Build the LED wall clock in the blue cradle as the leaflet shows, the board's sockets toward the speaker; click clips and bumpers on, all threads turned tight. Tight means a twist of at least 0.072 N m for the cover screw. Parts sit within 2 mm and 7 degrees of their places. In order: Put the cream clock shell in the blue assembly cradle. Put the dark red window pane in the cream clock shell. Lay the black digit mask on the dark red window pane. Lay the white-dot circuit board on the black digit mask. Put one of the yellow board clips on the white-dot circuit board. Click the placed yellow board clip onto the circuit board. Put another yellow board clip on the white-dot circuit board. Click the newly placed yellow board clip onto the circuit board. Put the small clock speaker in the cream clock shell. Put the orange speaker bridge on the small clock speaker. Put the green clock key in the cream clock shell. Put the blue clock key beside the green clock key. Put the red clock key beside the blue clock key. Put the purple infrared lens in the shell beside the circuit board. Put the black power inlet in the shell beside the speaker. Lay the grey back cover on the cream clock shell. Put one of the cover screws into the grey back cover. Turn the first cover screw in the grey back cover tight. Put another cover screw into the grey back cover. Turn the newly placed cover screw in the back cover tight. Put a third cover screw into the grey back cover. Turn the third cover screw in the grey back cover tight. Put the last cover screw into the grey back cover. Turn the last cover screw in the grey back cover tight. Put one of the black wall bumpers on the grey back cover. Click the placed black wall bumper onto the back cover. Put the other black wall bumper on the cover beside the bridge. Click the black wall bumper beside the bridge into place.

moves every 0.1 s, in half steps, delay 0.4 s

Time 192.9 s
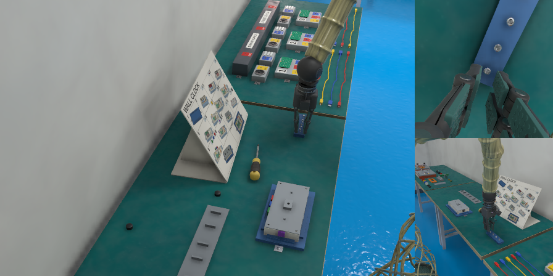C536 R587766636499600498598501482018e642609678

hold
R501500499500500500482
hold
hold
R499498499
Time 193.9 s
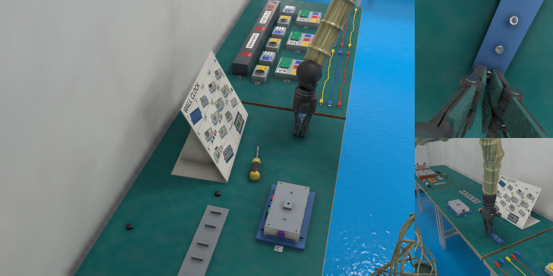C536 R587768636499600498599501483008e641611678

hold
R500498497
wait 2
R501500499
hold
R501498499
R501486499
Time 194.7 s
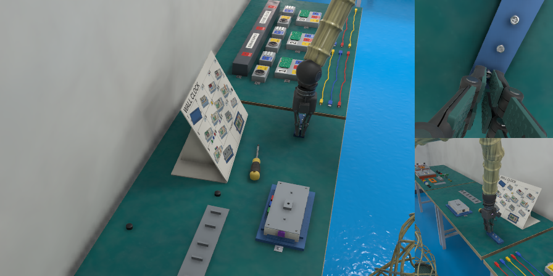C536 R587768636499600498599501483008e641611678

R500470497
R498450490500492500500
R498438482500478500500e515458495
R495448463500452500500e491458486
R493468445501428499500e456462474
R489486431501410499500e428468463
R489494426501402499500e414472455
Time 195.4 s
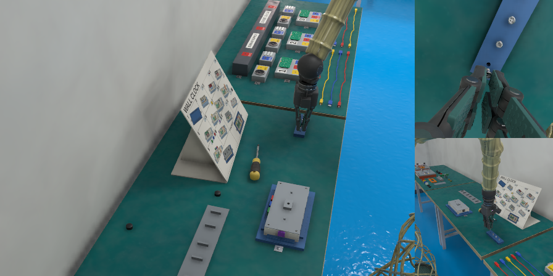C536 R587760635499600498599501488008e644606678

R491498423500400500500e408472447
R491500423499400501500e406474440
R491500423500400500500e406474435
R488498423500400500500e402474421
R488498423500400500500e404474415
